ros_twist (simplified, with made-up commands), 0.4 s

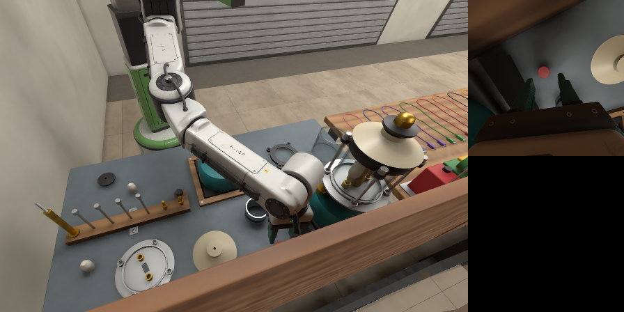R 1003 -9 76, 13 -6 -99, -45 -89 0, 47. Base. Camera 1107 -257 637, -54 39 -75, 55 83 4

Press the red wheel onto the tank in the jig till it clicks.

twist: {linear: {x: 0.013, y: 0.002, z: -0.042}, angular: {x: -0.01, y: 0.00, z: 0.01}}
gripper: {position: 0.047}
cmd_vel: {linear: {x: 0.000, y: 0.000}, angular: {z: 0.000}}
